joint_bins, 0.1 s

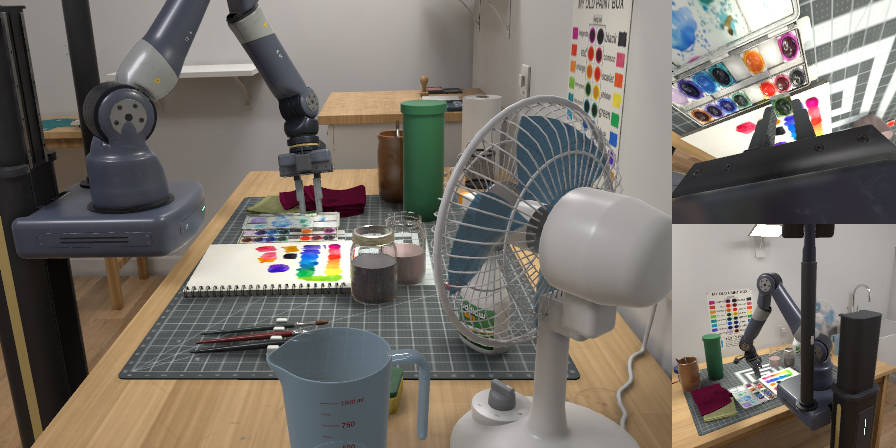R joints -35 44 105 -27 39 -32, 393 157 81, 10 -29 -95, 99 0 10, 24. Torso joints 502. Base. Camera 540 -1226 488, -6 95 -31, 100 6 -4

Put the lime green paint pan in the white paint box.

118 134 129 123 125 142 47 128 128 128 128
